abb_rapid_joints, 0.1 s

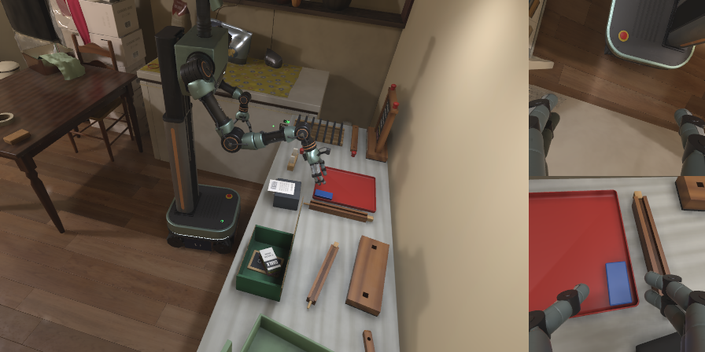R joints 27 9 85 -4 -80 100, 667 -353 925, 52 -23 -82, -25 -96 11, 62, tips 0 -40 145, 12 39 146, -12 39 147. L joints -38 26 109 29 -74 17, 180 321 678, -9 -10 -99, -98 -18 11, 126, tips 0 75 145, 12 -74 147, -12 -74 147. Torso joints 742. Base. Camera 452 -1456 1831, -3 76 -65, 99 11 8
T_ROB_R: MoveAbsJ [27.3,9.5,85.3,-4.0,-80.4,100.4], vmax, fine, tool0;
T_ROB_R: g_MoveTo 62.2;
T_ROB_R: Set_thumb [0.0,-40.1,145.2];
T_ROB_R: Set_index [11.5,39.0,146.3];
T_ROB_R: Set_middle [-11.5,39.5,146.8];
T_ROB_L: MoveAbsJ [-38.2,26.1,109.4,28.6,-73.9,17.4], vmax, fine, tool0;
T_ROB_L: g_MoveTo 126.1;
T_ROB_L: Set_thumb [0.0,75.1,145.4];
T_ROB_L: Set_index [11.5,-74.1,146.5];
T_ROB_L: Set_middle [-11.5,-74.1,146.5];
Set_torso [742.0];
Set_base [0.0,0.0,0.0];

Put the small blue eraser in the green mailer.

T_ROB_R: MoveAbsJ [27.6,9.4,83.3,-4.1,-78.7,100.5], vmax, fine, tool0;
T_ROB_R: g_MoveTo 61.2;
T_ROB_R: Set_thumb [0.0,-39.1,145.2];
T_ROB_R: Set_index [11.5,38.5,146.3];
T_ROB_R: Set_middle [-11.5,39.1,146.8];
Set_base [0.1,0.0,0.0];
